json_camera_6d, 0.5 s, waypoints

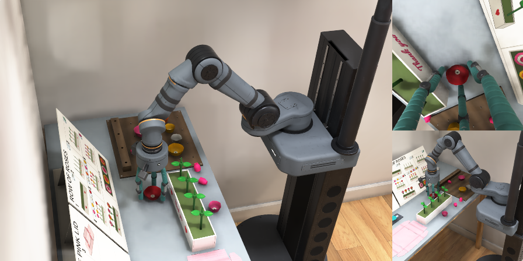R -144 204 1814, -4 77 64, -89 26 -38, 68. Base. Camera 1332, 5 -77 -63
{"arm": {"position": [-0.144, 0.204, 1.814], "rotation": [0.461, 0.580, -0.672, -0.886, 0.265, -0.380], "gripper": 0.068}, "base": [0.000, 0.000, 0.000]}

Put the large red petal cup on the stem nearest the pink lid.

{"arm": {"position": [-0.144, 0.204, 1.814], "rotation": [0.469, 0.579, -0.667, -0.882, 0.267, -0.388], "gripper": 0.048}, "base": [0.000, 0.000, 0.000]}
